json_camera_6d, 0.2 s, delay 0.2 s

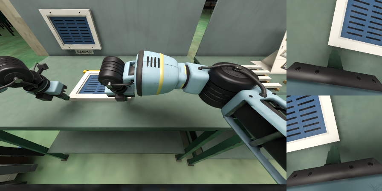R -90 14 475, 1 39 92, 100 0 -1, 0. L -382 11 473, 1 38 92, 100 1 -1, 0. Base. Head 0 47. Camera 407, 0 -68 -73
{"right": {"position": [-0.090, 0.014, 0.475], "rotation": [0.008, -0.921, 0.390, 1.000, 0.005, -0.010], "gripper": 0.000}, "left": {"position": [-0.382, 0.011, 0.473], "rotation": [0.011, -0.923, 0.384, 1.000, 0.007, -0.013], "gripper": 0.000}, "base": [0.000, 0.000, 0.000], "head": [-0.001, 0.820]}

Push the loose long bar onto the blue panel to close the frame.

{"right": {"position": [-0.032, -0.016, 0.410], "rotation": [0.005, -0.922, 0.386, 1.000, -0.001, -0.014], "gripper": 0.044}, "left": {"position": [-0.441, -0.019, 0.409], "rotation": [0.011, -0.925, 0.380, 1.000, 0.006, -0.013], "gripper": 0.041}, "base": [-0.001, 0.000, 0.001], "head": [-0.002, 0.819]}
